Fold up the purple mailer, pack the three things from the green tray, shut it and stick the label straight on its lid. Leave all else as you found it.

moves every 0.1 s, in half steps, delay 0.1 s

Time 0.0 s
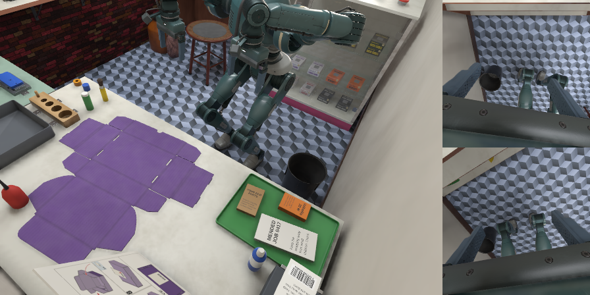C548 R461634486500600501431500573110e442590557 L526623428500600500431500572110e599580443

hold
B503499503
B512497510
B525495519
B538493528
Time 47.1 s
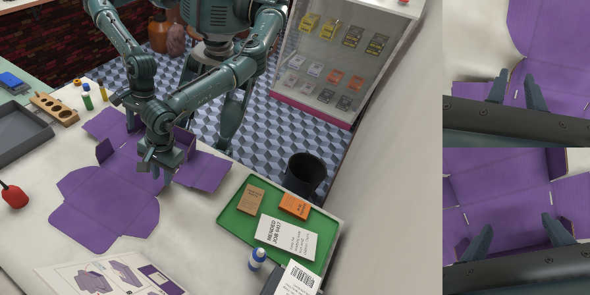C548 R448653393489598482412499548080e413582463 L471654352497600494412500548028e526590408

L501500498500500500500
R501520498 L507506514
R503552499500498500500 L520516539500498500500e564486482
R506574501 L528522547
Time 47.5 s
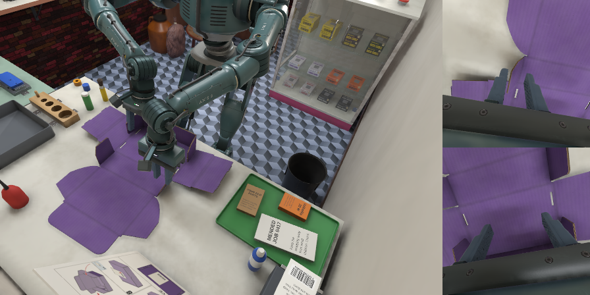C548 R449658393490598482412499548080e413585463 L473656355497600493412500547028e532588406

R507582499500498500500 L516526529
R504580500 L498530504502498501500
R501562498498498499500 L485528480
R500538500e504516500 L477522473
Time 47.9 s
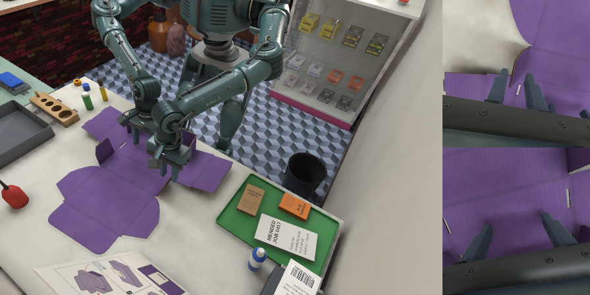C548 R450674393490598482411499547080e416595462 L474661357496600494411500546028e534591406

R500518500 L469510491
L458498510
L452496520503500508500
L451502522508502517500
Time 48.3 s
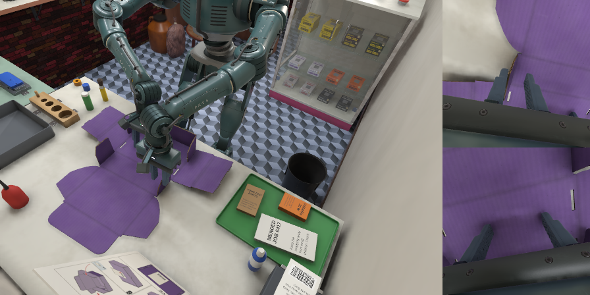C548 R450674393490598481411500546080e417594461 L465662358494600495411497546028e525593408

L454514521512502523500
L456524520513502525500
L462534518513502525500
L470538513512502523500
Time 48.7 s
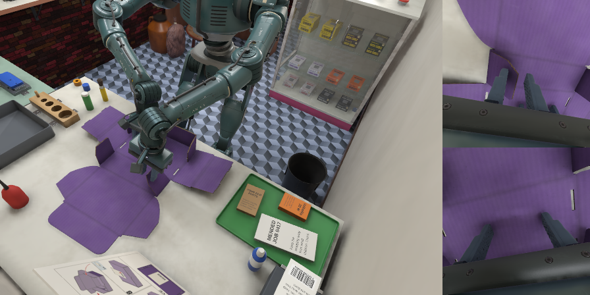C548 R450674393490598481411499546080e417594461 L456666363477597504414478546028e524598409

L482526507507502514500
hold
hold
hold
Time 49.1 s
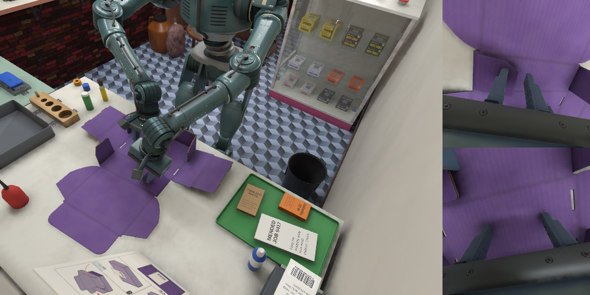C548 R450674393490598481411500546080e417594461 L454669364471595507416471546028e524601410

hold
L504498495499498497500
L515484491494498489500
L526470485489498480500e502462490
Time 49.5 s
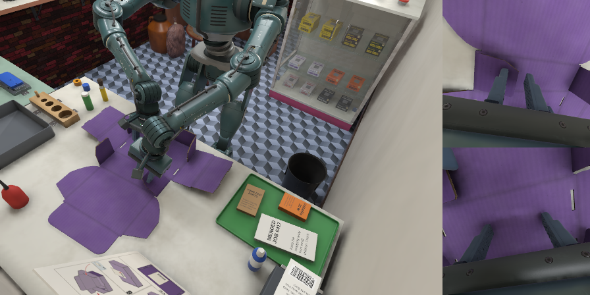C548 R450674393490598481411499546080e417594461 L456667364474597505415475546028e525600410

L533468479489498476500
L541478476489498476500
L550494470489498476500
L555504463491500481500
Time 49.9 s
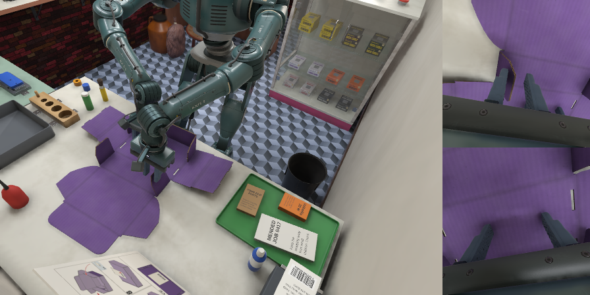C548 R450674393490598481411499546080e417594461 L464662358492600496411495546028e525593409

L535506476496500489500
hold
hold
hold
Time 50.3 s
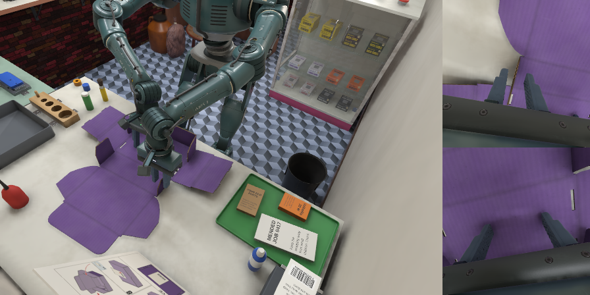C548 R450674393490598481411500546080e417594461 L469663356496600494411500546028e525593408

L499502497
L499502497500500500495
L499510497
L501524494500500500495
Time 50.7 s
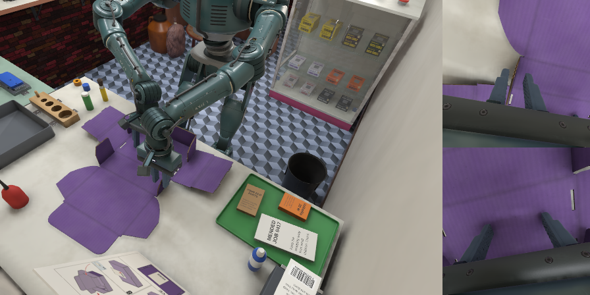C548 R450674393490598481411500546080e417594461 L469663355496600494411500546023e525594409

L501526494
L500514496
hold
L499502497500500500495
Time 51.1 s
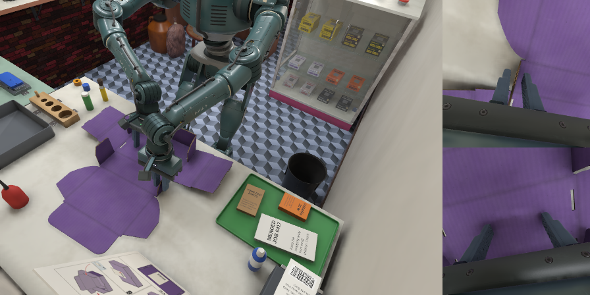C548 R450674393490598481411500546080e417594461 L469666355496600494411500546020e524596409

hold
L499502497501500498495
hold
L500502500500500500497
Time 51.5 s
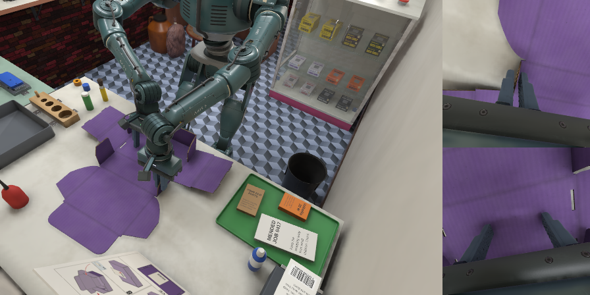C548 R450674393490598481411500546080e417594461 L469666354497600494411500546009e522596410

hold
L503502497500500500497
hold
hold
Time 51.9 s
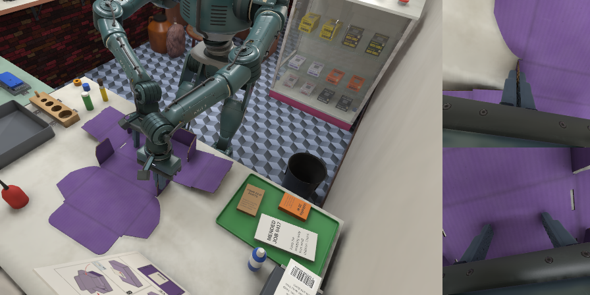C548 R450674393490598481411500546080e417594461 L468666355496600494411499546003e523596409

L505498498496500498500
L508494506490500502500
L510490513487500505505
L509488519489500506500e560472482
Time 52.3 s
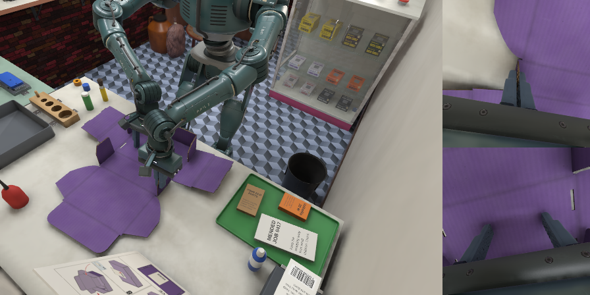C548 R450674393490598481411500546080e417594461 L469665356493599487411500546003e532594407

L506490522489500504500
L506490527489500506500
L510494533488502508500
L511496540484504511500
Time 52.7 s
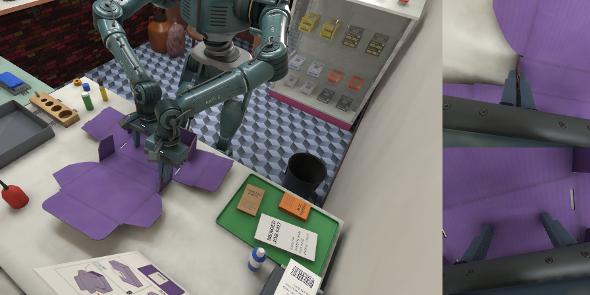C548 R450674393490598482411500546080e417594461 L471663360489596475411501545003e542588404

L513502545485504509500
L514510548490504509500
L514518548492504508500
L512526547495504507505e532500501
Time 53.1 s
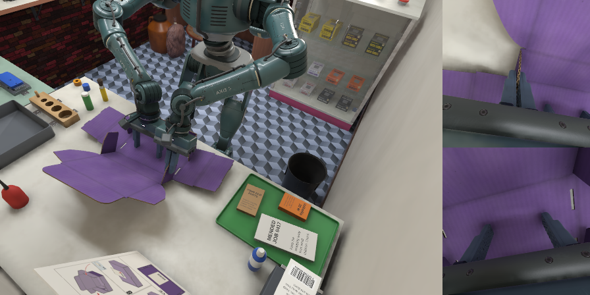C548 R450674393490598481411500546080e417594461 L475662366482591463411501545003e553586404

L513532545496502505500e522502501
L512538542498502504500
L510542537498504504500
L509544534498504504500
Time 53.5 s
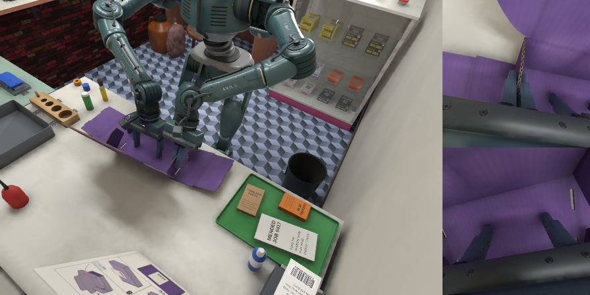C548 R450674393490598481411500546080e417594461 L478666373479588457411501545003e557587404

L506540527498504504500
L504538521499504502500
L500530515
L497522512504502502500
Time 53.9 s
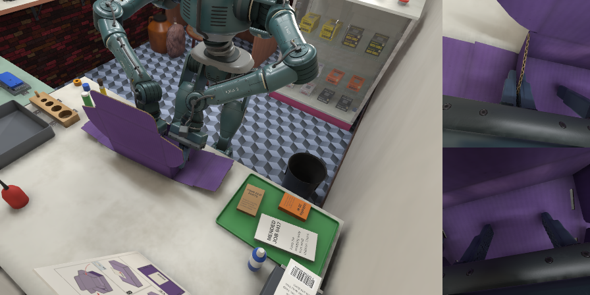C548 R450674393490598481411500546080e417594461 L480671376478586454411501545003e559590405

hold
hold
R497508501
R497474501
R496432500501502498496
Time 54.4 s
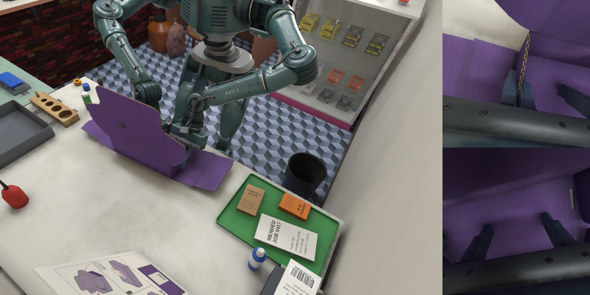C548 R450674393490598482411499546080e416593462 L479672377477586454411500545003e559591405

R488398502499500497500e473440508
R478398510501498494483e458440521
R446430524499498482500e424460543
R413466539499498473475
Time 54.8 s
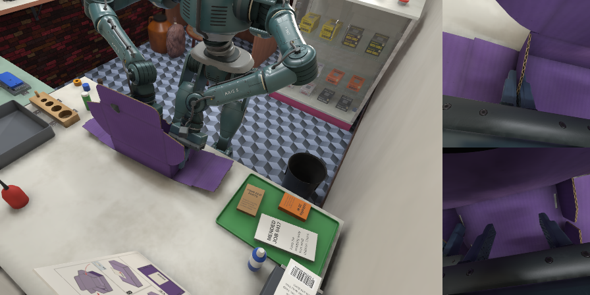C548 R446654395494598481411503545063e406582467 L479672377477586455411500546003e559590405

R395484546497496468500
R392490547497494466474
R392490547497494466500
R394492548499496467475e435520589
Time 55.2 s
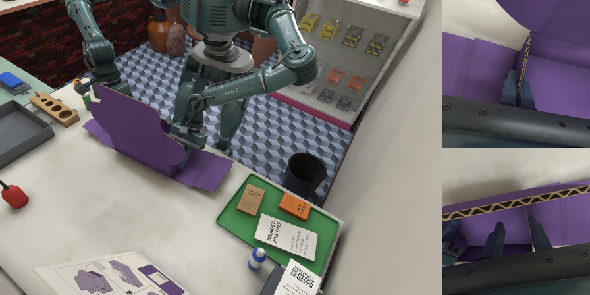C548 R425650405517596479413525542030e384587487 L479672377477586455411500546003e559590405

R394494548498496469500
R394500548497496468483
R403528543499496473500
R417558536499496482500
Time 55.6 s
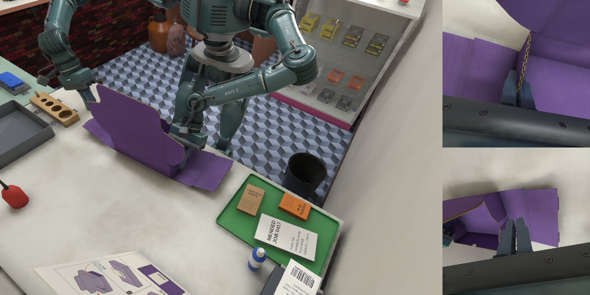C548 R403649415540589477420546539000e376593503 L479672377477586455411500546003e559590405

R443576525500498491500
R465574515
R483548508
R497518503500500500500
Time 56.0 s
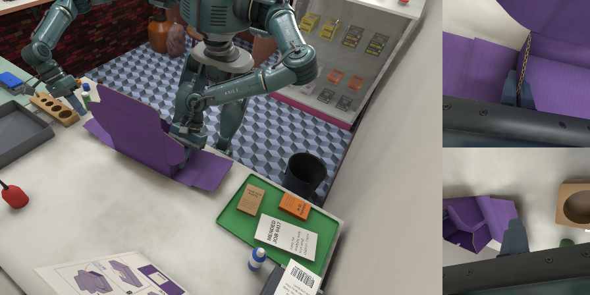C548 R392664421546586477423551538000e376600505 L479672377477586455411500546003e559590405

hold
hold
R508530508500504500500e498502506
R517552516500506500500
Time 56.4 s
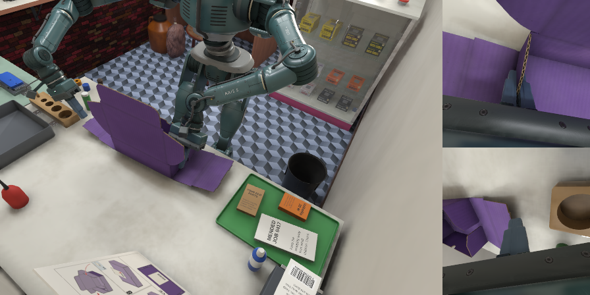C548 R392665421546586477423551538000e376600506 L479672377477586455411500546003e559590405

R522538510
R522506494
R521476487
R517458490
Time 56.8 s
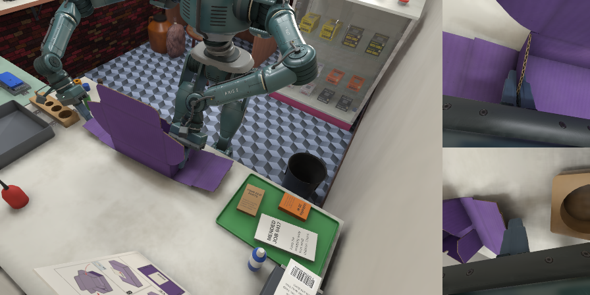C548 R396671422545586476424551540000e376601506 L479672377477586455411500546003e559590405

R525444487
R536438483499500502512
R543434477493500510500
R548436475488500519525
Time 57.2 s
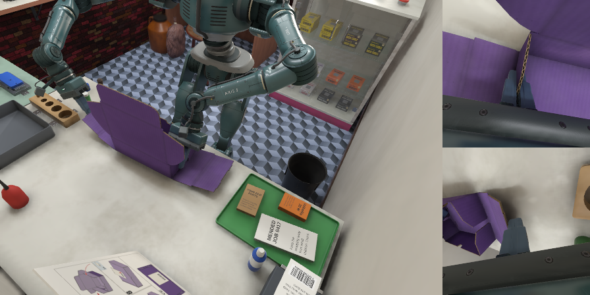C548 R402658419544586475423550540007e375595506 L479672377477586455411500546003e559590405

R549446473481500524500e498460495
R550458471475500526527e499464497
R551468468473502523500e502472490
R556480466470500520524
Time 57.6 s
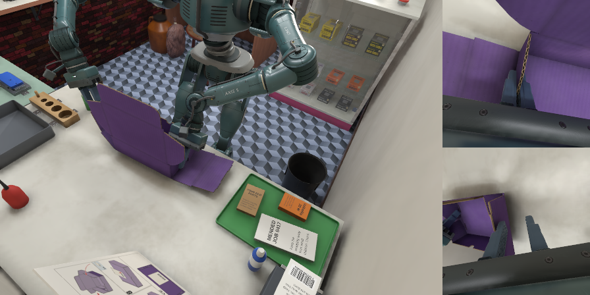C548 R412648413527588461415541533041e375588504 L479672377477586455411500546003e559590405

R559496465475500513500
R559510465482500507500
R550526471489500506500
R539532480494498504500
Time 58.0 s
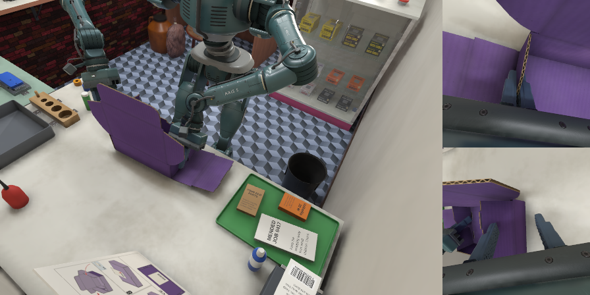C548 R424647406519582447412538527060e378589498 L479672377477586455411500546003e559591405

R522526490
R505514498500500500500
R499506502
hold
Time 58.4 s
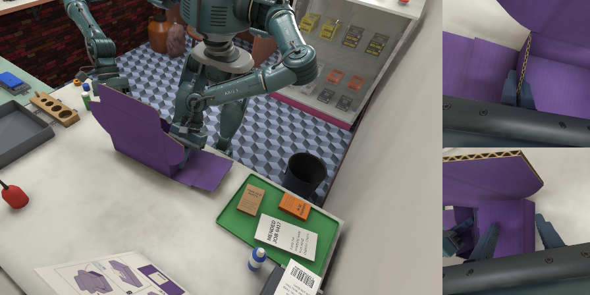C548 R428651404519581445411538526060e379591496 L479672377477586455411500546003e559591405

hold
R511522494499500502497
R523540488498500504493
R524546491499502508500
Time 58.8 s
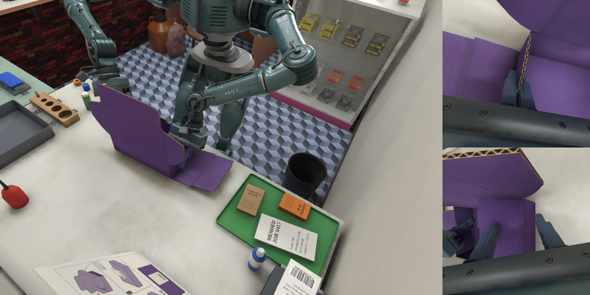C548 R430653403518580443411538525055e380593494 L479672377477586455411500546003e559591405

R517544496503506514493
R511538505506510520500
R504534511507514523500
R500524509505510518500e516502479
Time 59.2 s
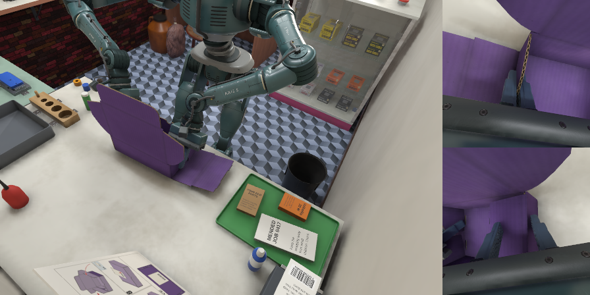C548 R433660403506583444409527531047e384596488 L479672377477586455411500546003e559591405

R498512504e507494490
hold
hold
R497514501505506509500
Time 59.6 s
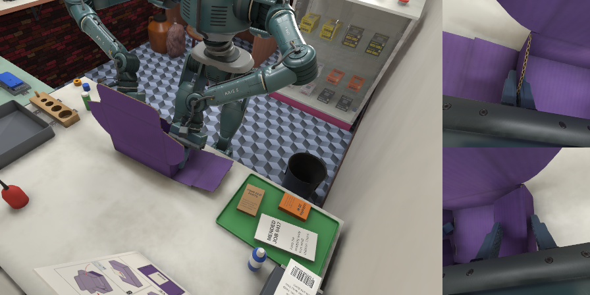C548 R433662403500583445409522534047e385595486 L479672377477586455411500546003e559590405

R496524498507512518497
R496528498507514523500
R494528498507512523500
R494532498508512517494
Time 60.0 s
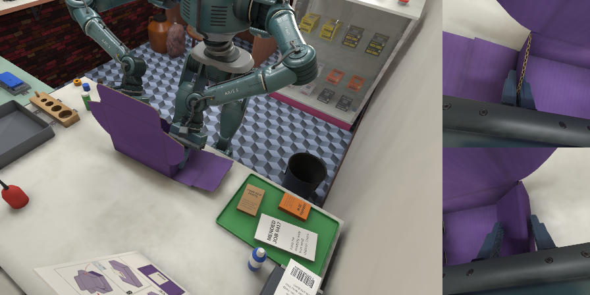C548 R433665403485584448409509541044e391597480 L479672377477586455411500546003e559590405

R491532500509512515480
R487524505
R486512507
R486510507503500499490
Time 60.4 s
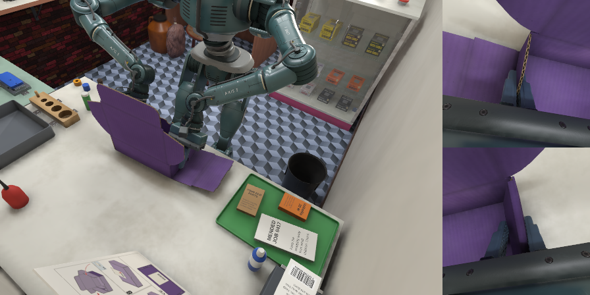C548 R431669404474584452412500547027e393598478 L479672377477586455411500546003e559590405

R489510506504500500490
R489510504504500502490
R491510505504500502490
R492510503503500499490
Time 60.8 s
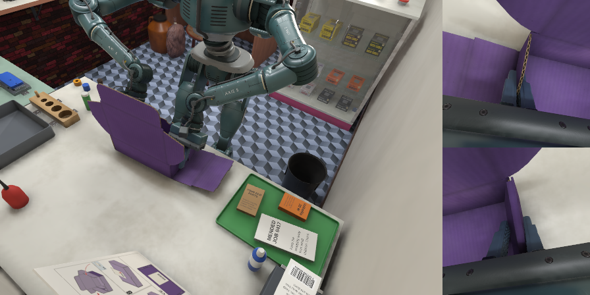C548 R431669404476584451412502547023e392598479 L479672377477586455411500546003e559590405

R495510502500496496490
R497508501500490491490
R500508500497488488490
R502508501499492493491e492498509
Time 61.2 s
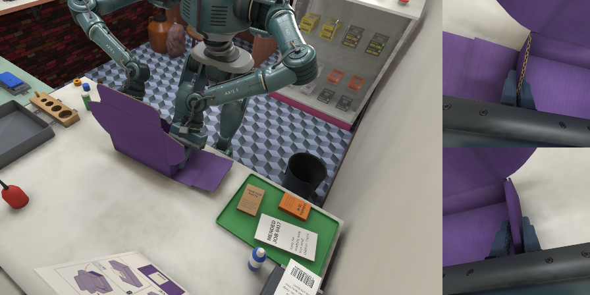C548 R430669404483584449410508543018e389599483 L479672377477586455411500546003e559590405

R500510500505500504491
R500510500508506512492
R497512501509508515492
R497512501508506512500
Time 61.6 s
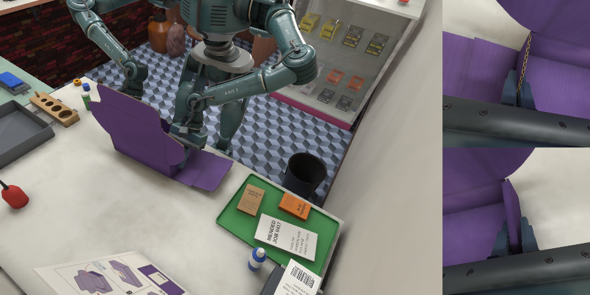C548 R430669404479584450411504545015e391597480 L479672377477586455411500546003e559590405

hold
R500510500504500502494
R500510500503500499494
R502510501503500499495
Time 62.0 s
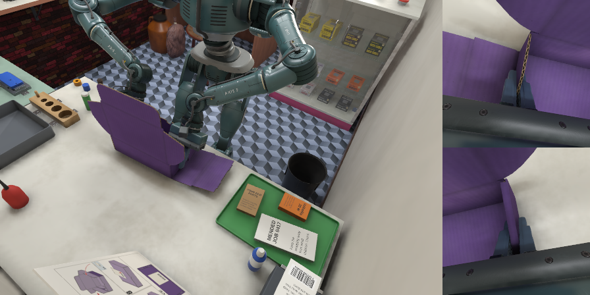C548 R429669404474584452412500547010e392597479 L479672377477586455411500546003e559590405

R502510501503500499495
R503510499
R503516499503500499504
R503526499
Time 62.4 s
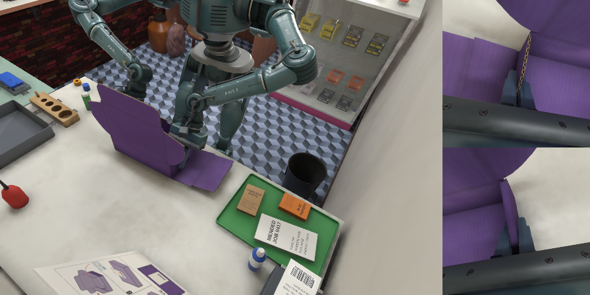C548 R429669404474584453412499547009e393597478 L479672377477586455411500546003e559590405

R503538499
R503544499
R502542501 L498510504502502501500
R502536501501500498504
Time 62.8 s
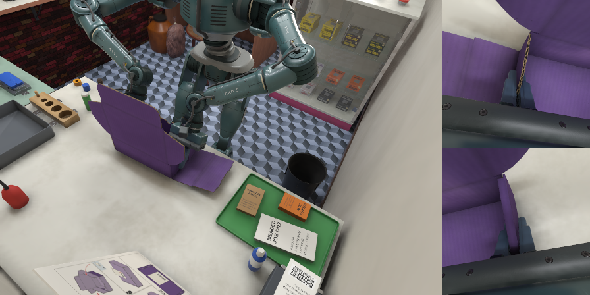C548 R429671404474584453412499547010e393599478 L479672377477586455411500545003e559590405

R500534500502502501510
R495534502503506508504
R489532504505512518500
R487534505509516526504e540512467
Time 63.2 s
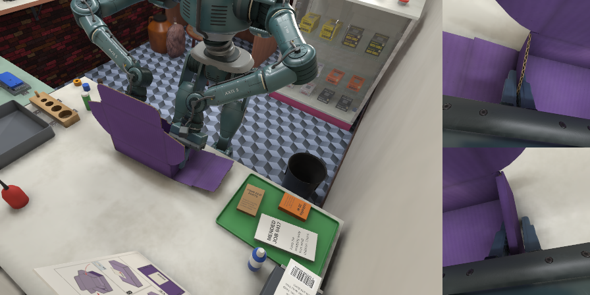C548 R429672405472586457413496548014e395599477 L479672377477586455411501546003e559590405

R487536505507516523500e540510467
R489536504504514517500e528516480
R496528500496504505497
R502512494491494492500
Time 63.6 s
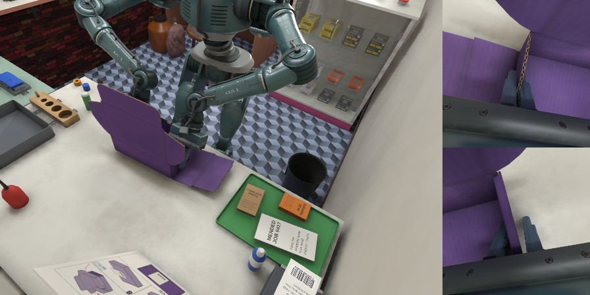C548 R428672406463585462416487553022e397599474 L479672377477586455411501546003e559591405

R502504494487492490500
R499504497491496496500
R496506500
hold
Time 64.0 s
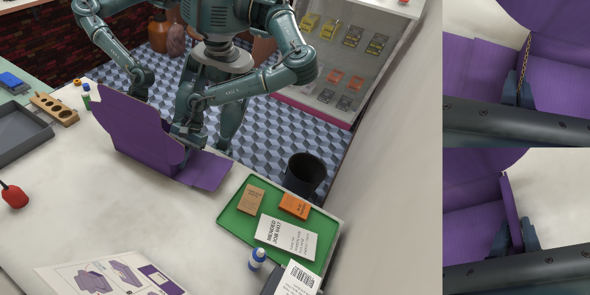C548 R430672405471585457413495549020e395599476 L479672377477586455411500546003e559590405

hold
hold
hold
L493504506502500501490
L488498508502500501510
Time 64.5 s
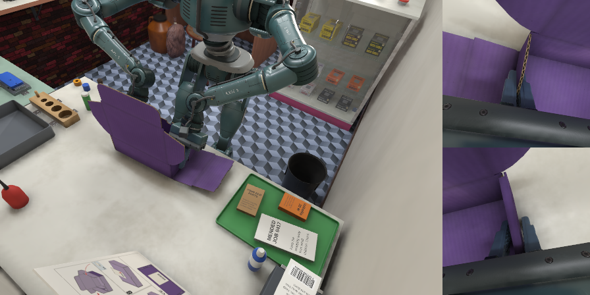C548 R429672405470585456413495549020e395599476 L479672377477586455411500546003e559590405

hold
L491498505
hold
L500494500
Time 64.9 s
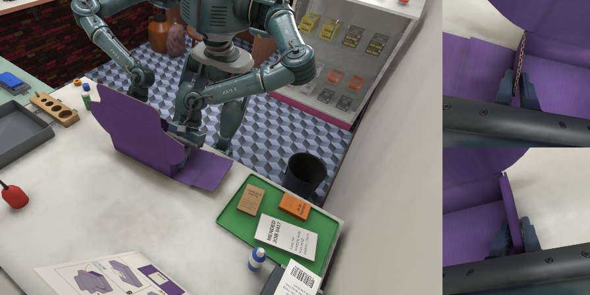C548 R429672405470585456413495549020e395599477 L478671378477587456411500546013e558590405

L503464508
Re499504502 L510430513e525458502
L520410504505504504500e543448508
L532410486511508509496e572456516
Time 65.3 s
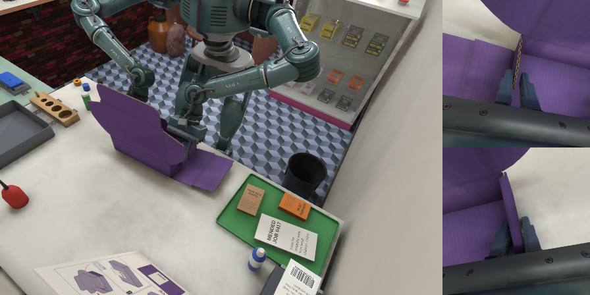C548 R429672405471585456413495549020e395599477 L479661380476587456411499546013e564583405

L560438463521512518500e603476529
L585472450528518525500e615498541
L595486441530520531500e610516548
L594488440530518531493e584530543
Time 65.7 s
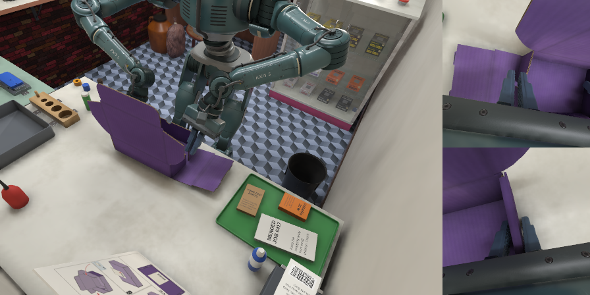C548 R429672405471585456413495549020e395599477 L493650372460588474418479553007e586582413

Re499506502 L591510446527518527500e553544529
L587542451523516523500
L570568460515510515500
L543580475
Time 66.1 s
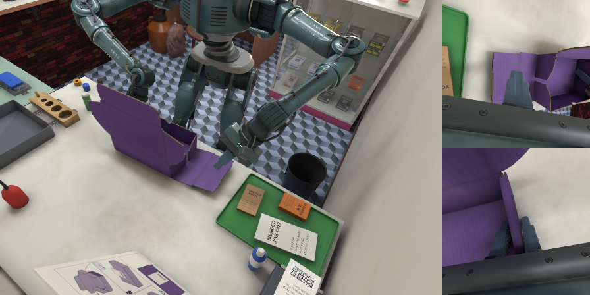C548 R429672405471585456413495549020e395599477 L512655361442581496431453555000e593591417

L520560489
L508528497
hold
hold
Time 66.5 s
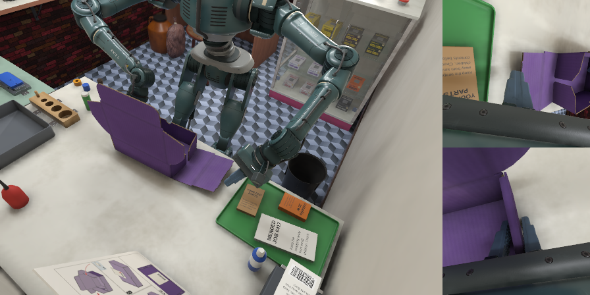C548 R429672405471585456413495549020e395599477 L516664359440580498432451555000e592595417

L496528505
L491552511
L483540514
L480506511
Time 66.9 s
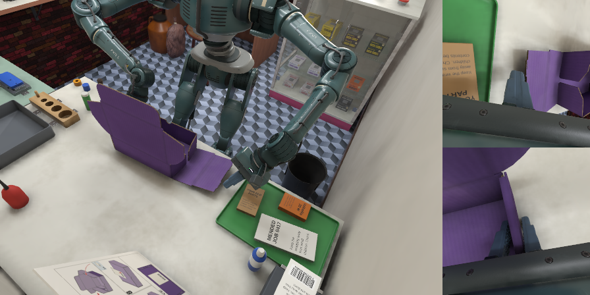C548 R429672405471585456413495549020e395599477 L515671361441580498432451555000e590598416

L481476509e501482498
L483460508e504474500
L475450513
L469444517500500500510
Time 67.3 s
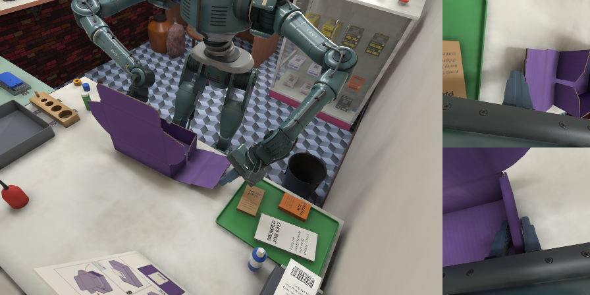C548 R429672405470585456413495549020e395599477 L512665362441581497432452555000e591593416

L461440520499498497500
L454438521495498496524
L446442524491496492500
L440450526489496491533
